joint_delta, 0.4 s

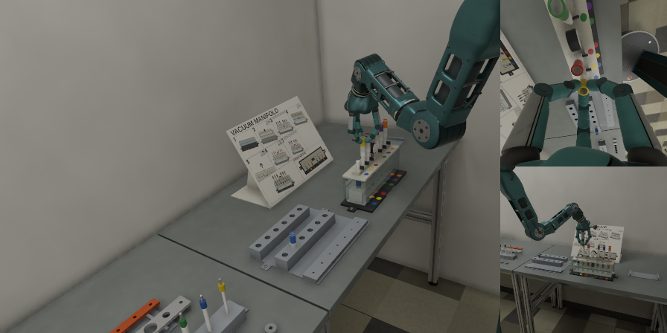R joints 2 15 105 -11 -80 -167, 517 -38 212, 1 -2 -100, -96 29 -2, 10, tips 0 -14 151, 12 7 151, -11 6 151. Torso joints 828. Base. Camera -405 653 674, 86 -29 -41, -38 -91 -15

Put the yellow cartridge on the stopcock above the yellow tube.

R500499496500505501502t500498500i501500500m499500500 B500500500
